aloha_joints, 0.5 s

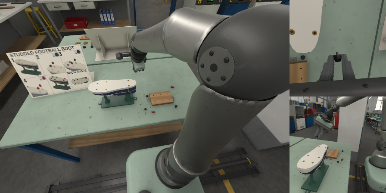R joints 12 4 25 114 -2 35 -87, 528 110 223, 45 11 -89, 87 16 46, 15. Torso joints 448. Camera 6 138 631, 60 -10 -79, -16 -99 0
[0.207, 0.066, 0.440, 1.995, -0.030, 0.604, -1.513, 0.13, 0.448]

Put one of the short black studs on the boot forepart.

[-0.004, 0.035, 0.505, 2.161, -0.903, 0.329, -1.076, 0.00, 0.448]
